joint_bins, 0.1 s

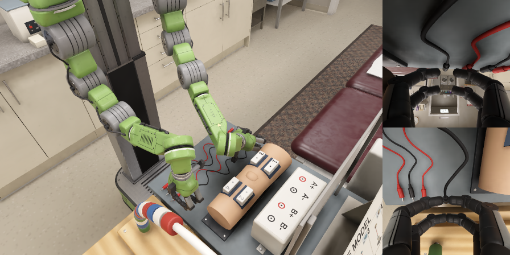R joints -2 -5 47 65 50 -138 54, 511 -192 798, 1 -4 -100, 100 0 1, 7, tips 18 -12 130, 18 11 131, -18 6 129, -18 -6 129. L joints -23 10 45 22 0 -130 75, 500 210 767, -7 80 -59, -100 -8 0, 21, tips 18 19 131, 18 -18 131, -18 -19 131, -18 18 131. Torso joints 668. Base. Camera 870 -447 1566, -54 47 -70, 71 70 -7

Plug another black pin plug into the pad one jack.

128 128 128 128 128 128 128 0 128 128 128 128 128 128 128 128 128 128 128 128 127 132 122 126 124 130 130 44 128 128 128 128 128 128 128 128 128 128 128 128 128 128 128 128
